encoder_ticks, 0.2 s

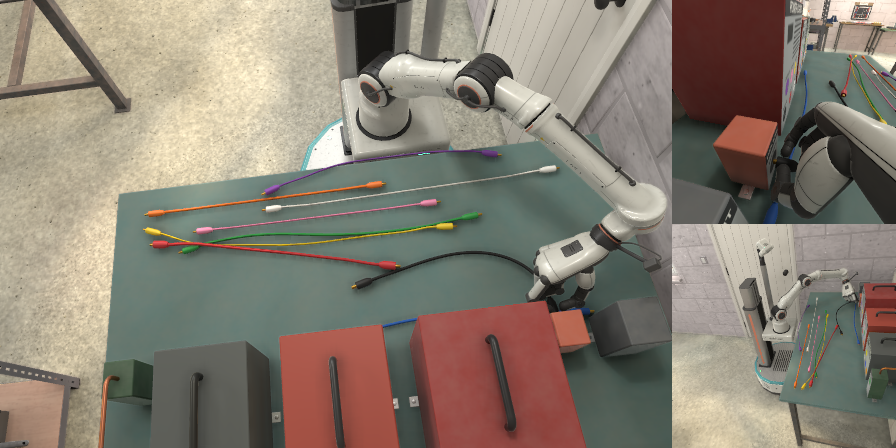R joints -38 46 57 -80 106 119, 743 279 844, 52 -6 -85, -11 -99 0, 5, tips 23 49 154, 27 85 157, 9 64 89, -14 61 80, -31 59 72. Torso joints 310. Base. Camera 963 -173 2021, -40 -1 -92, 13 99 -7
1614,2576,2700,1138,3252,3397,5,23,49,154,27,85,157,9,64,89,-14,61,80,-31,59,72,310,0,0,2048

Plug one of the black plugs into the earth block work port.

1613,2575,2701,1138,3253,3397,10,23,45,154,28,87,157,9,64,89,-14,61,79,-30,59,72,310,0,0,2048
